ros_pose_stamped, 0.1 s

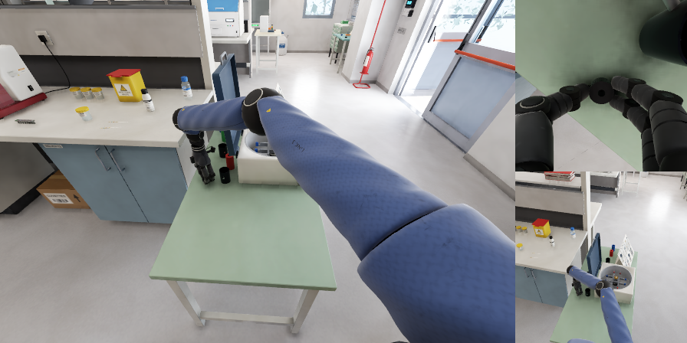R 974 99 22, 0 -1 -100, -86 -51 0, 29, tips 0 -28 176, 15 24 178, -15 23 178. Base. Head -11 40. Camera 141 -18 738, 75 -15 -65, -19 -98 0
pose: {position: {x: 0.9740, y: 0.0986, z: 0.0221}, orientation: {x: 0.868, y: -0.497, z: 0.002, w: 0.002}}
gripper: {position: 0.0287}
thumb: {thumb_x: 0.0000, thumb_y: -0.0278, thumb_z: 0.1764}
index: {index_x: 0.0152, index_y: 0.0236, index_z: 0.1781}
middle: {middle_x: -0.0152, middle_y: 0.0231, middle_z: 0.1779}
base: {forward: 0.0000, left: 0.0000, turn_left: 0.000}
head: {pan: -0.192, tilt: 0.698}

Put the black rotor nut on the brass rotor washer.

pose: {position: {x: 0.9736, y: 0.0987, z: 0.0210}, orientation: {x: 0.868, y: -0.497, z: 0.002, w: 0.004}}
gripper: {position: 0.0108}
thumb: {thumb_x: 0.0000, thumb_y: -0.0137, thumb_z: 0.1724}
index: {index_x: 0.0152, index_y: 0.0130, index_z: 0.1750}
middle: {middle_x: -0.0152, middle_y: 0.0151, middle_z: 0.1754}
base: {forward: 0.0000, left: 0.0002, turn_left: 0.000}
head: {pan: -0.190, tilt: 0.698}
